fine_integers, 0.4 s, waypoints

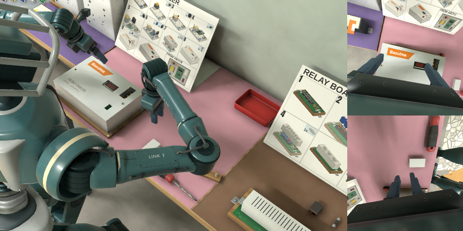R 420 -123 127, 0 0 -100, -98 -22 0, 26. L 447 219 183, 43 -1 -90, 0 -100 1, 110. Base. Camera -229 -790 1214, 48 44 -76, 67 -74 0
42010,-12293,12687,-24507,19636,-80,2583,44722,21909,18277,30539,61,6855,11000,0,0,0

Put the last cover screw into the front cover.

42791,-27028,11786,-21665,22761,-18,2583,44736,21931,18278,30549,65,6858,11000,2,-18,0
